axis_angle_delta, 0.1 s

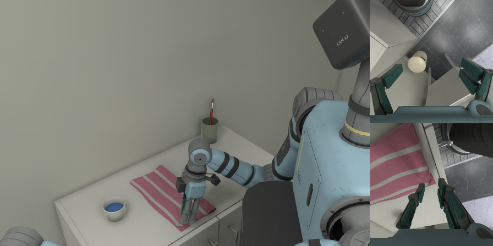R 357 -236 61, 17 9 -98, -42 91 1, 30. L 552 212 196, 0 0 -100, 0 100 0, 120. Camera 246 520 871, 12 -84 -53, -99 -13 -2

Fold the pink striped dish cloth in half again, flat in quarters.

right position: -0.7 -2.6 0.2; rotation: -0.16 0.13 0.98 9.7
left position: 0.0 0.0 0.0
